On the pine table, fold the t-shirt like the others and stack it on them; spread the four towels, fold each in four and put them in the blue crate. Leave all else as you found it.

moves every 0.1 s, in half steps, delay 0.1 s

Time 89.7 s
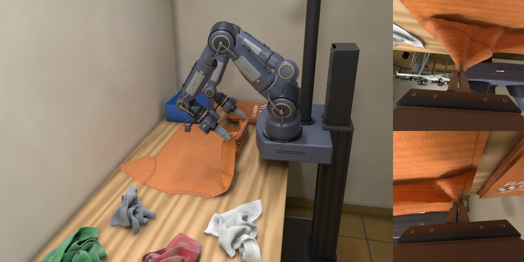C525 R555685677578559478527500596003e539578696 L525662568573565480526500597004e520558557

R509498497 L509498497 B504500500
L507498497
hold
hold
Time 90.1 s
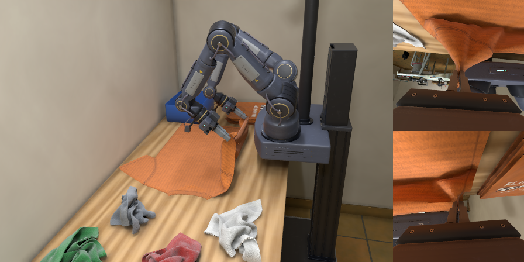C525 R555685676578559478527500596003e538578697 L525662567573565480526500597004e519558556

R503498499
hold
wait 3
R500500500499500497500 L493500503499500497500
R496500502499500494500 L482502505499500494500
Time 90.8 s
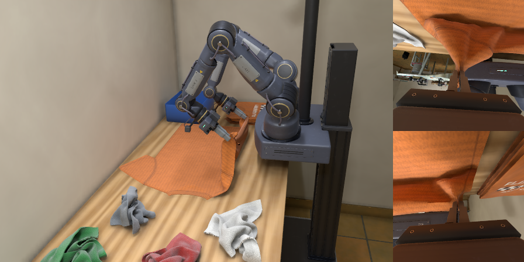C525 R555684676578559478527500596003e538578697 L525662567573565480526500597004e519558557

R493500503497500491500 L473506509497500491500
R491502503496500488500 L466508509496500488500
R489504502497500486500 L462512511497500486500
R489504502496500483500 L459516512495500485500
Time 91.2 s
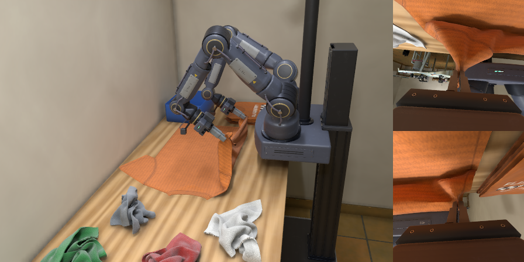C525 R553685677582552477527500596003e535583697 L519663569578559479526500597004e512565560

R488502504495500482500 L456520512496502483500
R488504504495500482500 L457522511496502483500
R491506503496500483500 L460524510495500485500
R491506503495500485500 L462528511496500488500
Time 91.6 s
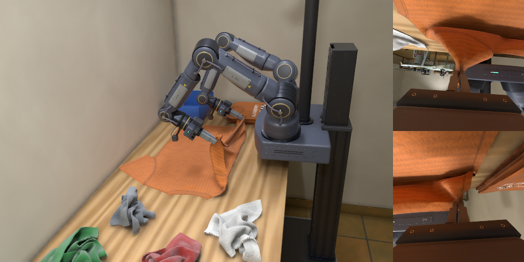C525 R550686678588541475527500596003e531591697 L509667572584549477527500596004e502578566

R491506503497500486500 L465532511497500491500
R491508503497498486500 L466536509498500492500
R492510502496498488500 L469538508497500493500
R492510502496500488500 L471542508499500494500
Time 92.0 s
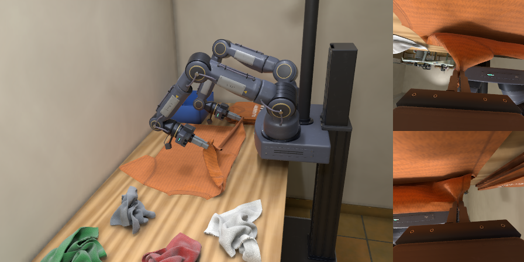C525 R548687679592531475526500596003e528599696 L501674574587542476527500596004e496591569

R492510502496500488500 L477546506499500494500
R493512503498500489500 L481546504499500494500
R493514503498500489500 L483548504
R493516503498500492500 L486550503
